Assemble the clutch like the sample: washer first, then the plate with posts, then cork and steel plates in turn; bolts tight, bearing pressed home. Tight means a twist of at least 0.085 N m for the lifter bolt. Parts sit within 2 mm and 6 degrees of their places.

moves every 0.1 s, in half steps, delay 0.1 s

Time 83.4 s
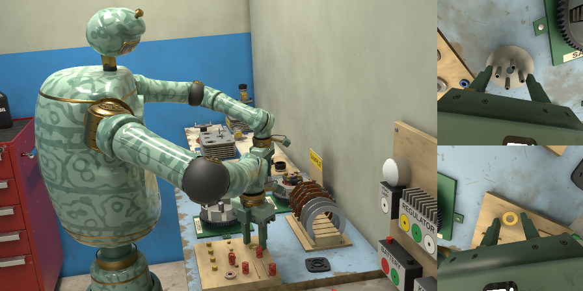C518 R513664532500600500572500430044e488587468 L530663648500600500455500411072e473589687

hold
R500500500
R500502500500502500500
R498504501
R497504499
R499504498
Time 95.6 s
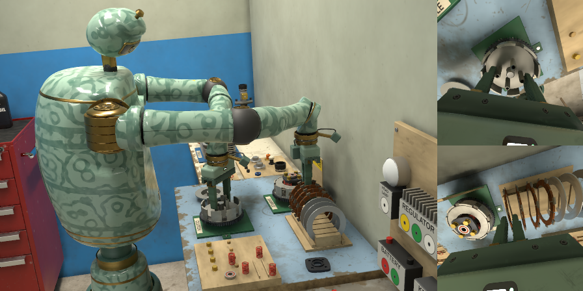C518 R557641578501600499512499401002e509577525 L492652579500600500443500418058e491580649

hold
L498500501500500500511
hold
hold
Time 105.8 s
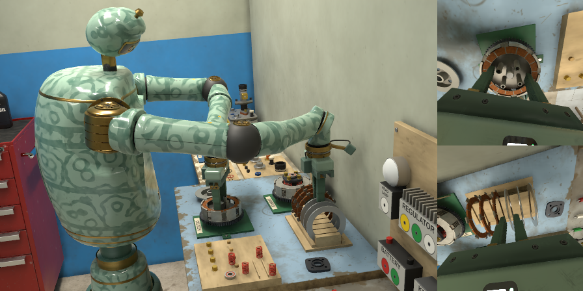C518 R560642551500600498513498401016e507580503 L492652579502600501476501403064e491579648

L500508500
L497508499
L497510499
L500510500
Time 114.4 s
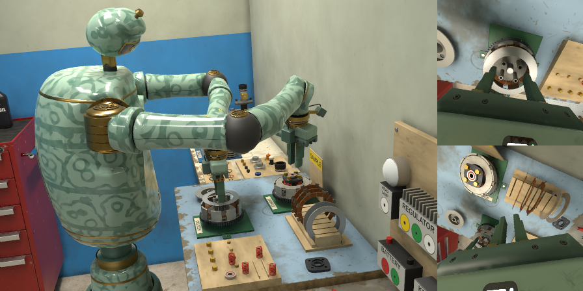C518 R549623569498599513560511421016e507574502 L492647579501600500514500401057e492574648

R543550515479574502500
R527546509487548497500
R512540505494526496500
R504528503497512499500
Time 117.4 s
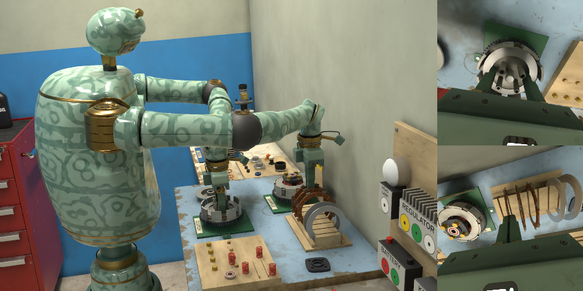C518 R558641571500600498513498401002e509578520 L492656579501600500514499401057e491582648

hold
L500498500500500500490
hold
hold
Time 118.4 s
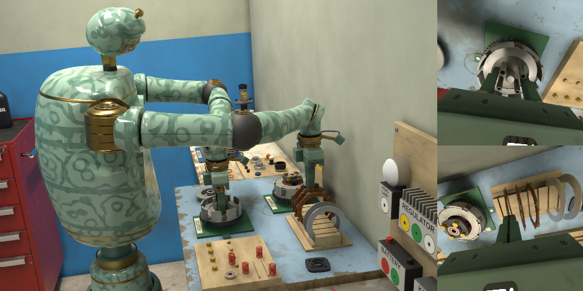C518 R558641571500600498513498401002e509578519 L492656579500600500513499401047e491581648

R481404498500490500500 L499428503495506498500
R457406494500478500500 L505420506479524494500
R435424490500468500500 L510418511464542491507e477506594
R435448490498468501500 L513422514456552484500
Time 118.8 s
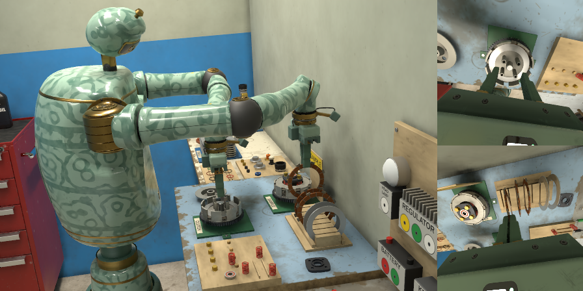C518 R553622570501600499522498402002e509568514 L492640579502600492505492400047e491572654

R447472492501470502500 L516428514454554478500
R451486495508452503500 L517432516453554472500
R449494496516430501500 L516438514456550468500
R445498498523414497500 L512450512464538473500
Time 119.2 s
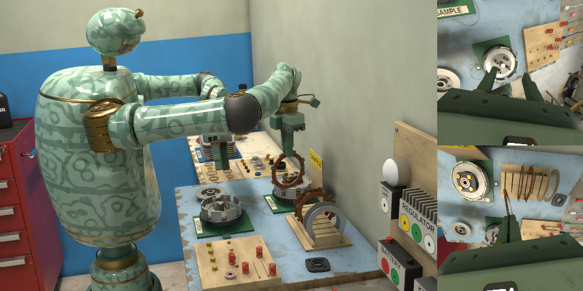C518 R542615569501600500543500410002e507565504 L495625582506592462469466411054e482580677

R445500496530404494500 L509464509473528477500
R445500498532402489500 L506478504483518484500
R448500499533404481500 L504488503491508491500
R448502499532404475500e473576458 L501494502496504495500
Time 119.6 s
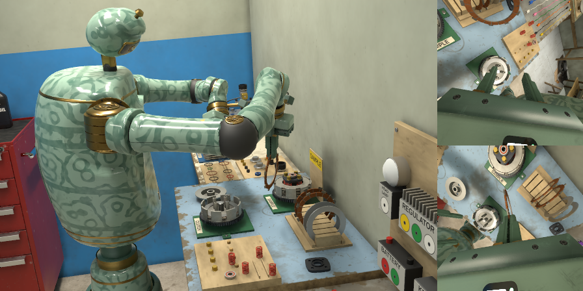C518 R529614569498598522593510466002e504576492 L498615585509578438439455435054e474587687

R448502499534406470500e467576460
R451502500535410467500e464570462
R451500500537412462500e461568466
R451500500538414455500e456572468
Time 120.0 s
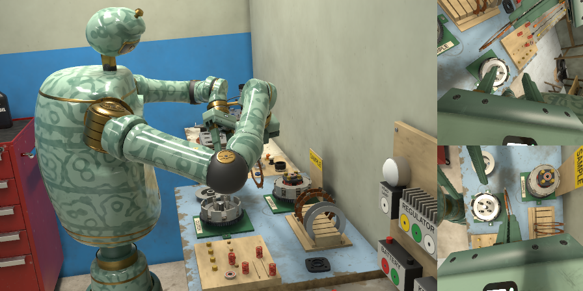C518 R519615570495591541596492528002e497592483 L498614585510576436437455437054e473587688

R451500500537418448500e452570475
R451500500538422446500e446570480
R453500499537426444500e443568483
R459500498533438448500
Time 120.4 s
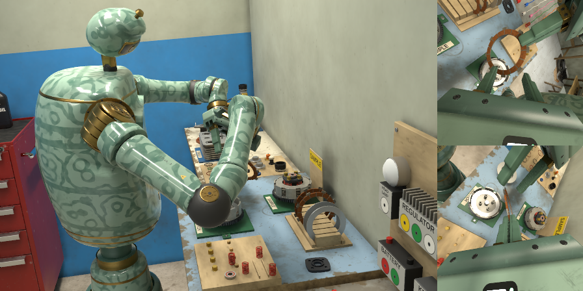C518 R507615570492577563543446572002e486607477 L498614585510576436437455437054e473588688

R469500500525454456500
R479500499516470470500
R487500500510482484500
R494500501505492493500
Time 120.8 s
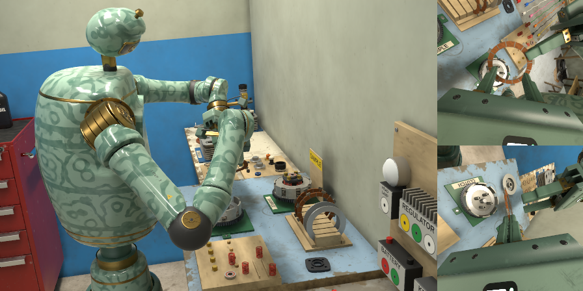C518 R500615570490567573498426568002e477617475 L498615585510577436437455437054e473588688

hold
hold
hold
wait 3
L502510490
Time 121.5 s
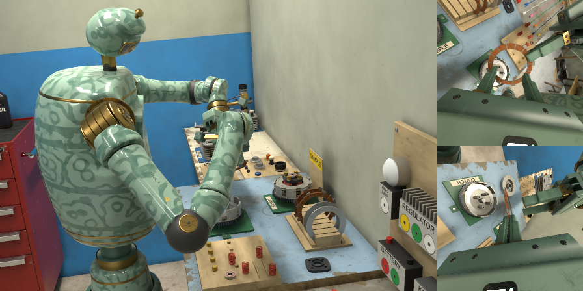C518 R499615570490566575491424565002e475618475 L498615585510577436437455437054e473588688

L504520480
L504526476
L502528477
L500522482
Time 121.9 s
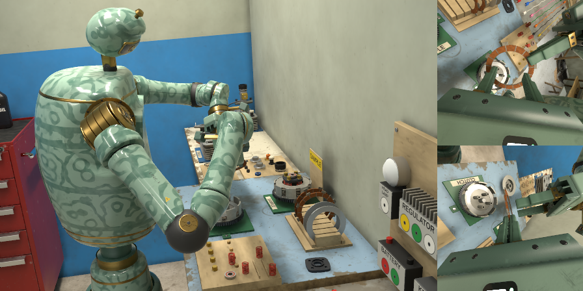C518 R499615570490566575491424565002e475618475 L499618582510577436437455437054e474590685

L501512488
hold
L499500498497500499513
hold
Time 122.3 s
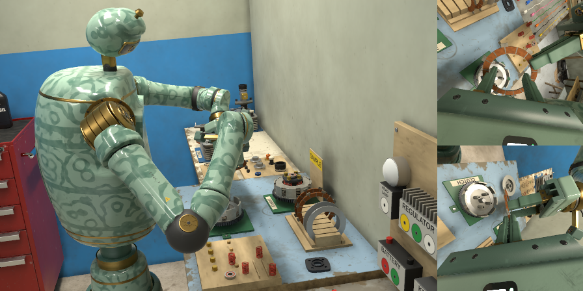C518 R499615570490566575491424565002e475618475 L499622579510577436437455437054e475593682

L498500501500500500500
hold
hold
hold
R500498500500500500514
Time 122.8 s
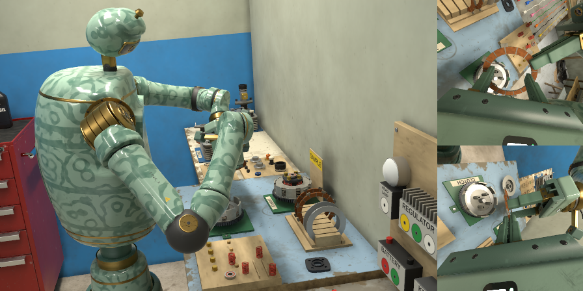C518 R499615570489565575491424565002e475618475 L499622579510576436437455437064e475593683

hold
L500498500
hold
R497500499
hold
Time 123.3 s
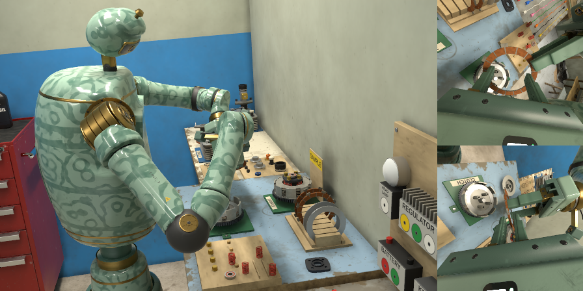C518 R499615570489565575491424565016e476618475 L499622579510576436437455437064e475593683

R501494493
R502482481
R508474467497504504500 L496506500506496504500
R515468457494510510500 L490516498518490509500
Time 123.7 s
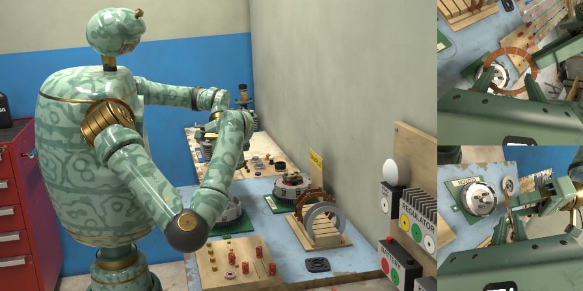C518 R500613568490566575491424565016e475616474 L499622579510576436437455437064e475593683

R532474456486526525500 L486532498535484516500
R552490461474548546500 L481548498549474523500
R565502468466564559500 L478560500558468523500
R566510476465572560500e539446507 L476566501562466521500
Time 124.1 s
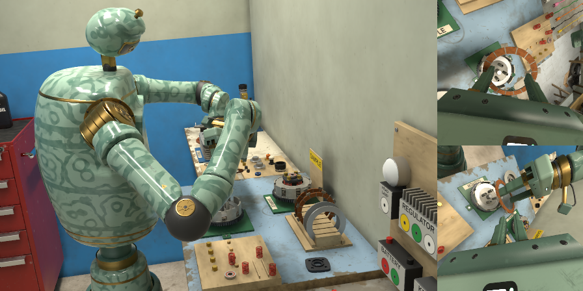C518 R507609559491572569521434572016e478605467 L497629578507590457451466420064e483585673

R566514481466578557500e539452516 L479562503554470516500
R564516484466580553500e538454519 L486552503538478508500
R565516486466584548500e539452525 L490540503521486503500
R565516488466586544500e536456529 L494526501509494500500
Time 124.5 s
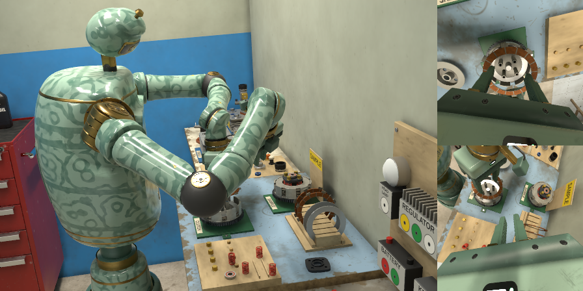C518 R521612553492584553580474553016e487593470 L492642579502600496473496404064e491576652

R565518486466590539500e533460531 L497514499503498501500
R563520487468590534500
R565524486468594529500
R565526488469594524500
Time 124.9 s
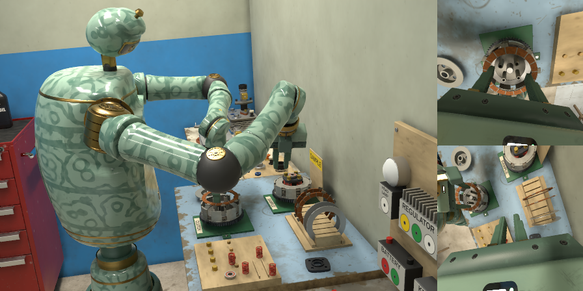C518 R536616550495594535599509492016e495584477 L492646579501600500476501403064e491577649

R564528489469596519500
R564534489469598515500 L498500501
R562542490473594509500
R559552489475590503500
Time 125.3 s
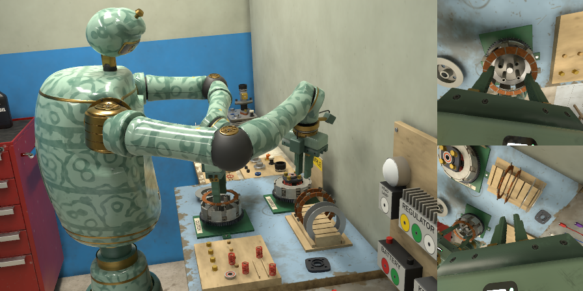C518 R550622546498599514565513425016e502577487 L492646579501600500476500403064e491577649

R547554491480572501500
R529548495488546499500
R513540500495524498500
R503528501
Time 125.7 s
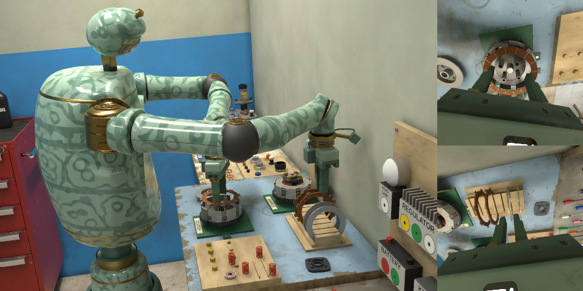C518 R561633544500600500517500401016e506577497 L492647579501600500476500403064e491577649

R498516501499502498500
hold
hold
hold
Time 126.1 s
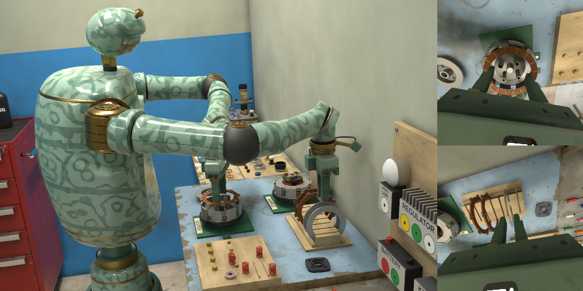C518 R561637544500600498513498401016e506579498 L492647579501600500476500403064e491577649

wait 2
R498500501 L500500500
R498504501 L500504500
R498506501 L500508500499502498500
R499508503 L500508500
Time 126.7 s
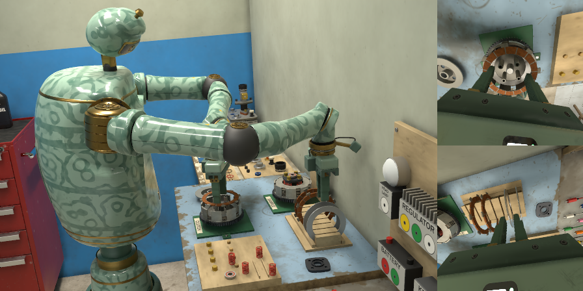C518 R561638544500600499513499401016e506579498 L492647579501600500476500403064e491577649

R497508504 L498508501
R496508502 L500510500502500499500
R497510499 L500510500
R499510498 L499508498
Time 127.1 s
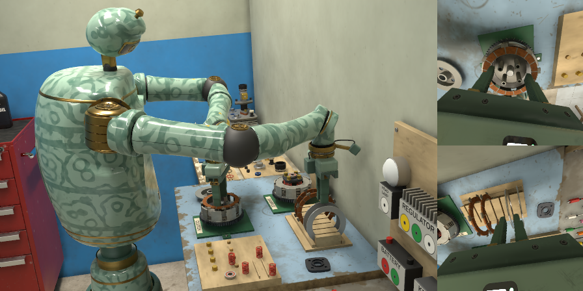C518 R561640544500600499513499401016e506581498 L492650579502600500475501403064e491579649

R500508500 L498508501499500498500
R500506500 L498508501
L498510501
R498500501 L500510500
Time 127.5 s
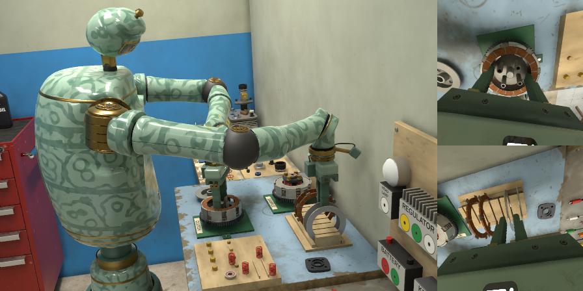C518 R561642544500600499513498401016e505582498 L492652579503600500475501403064e491580649

R498500501500500500484 L500508500
L498508501
L498508501
L500508500
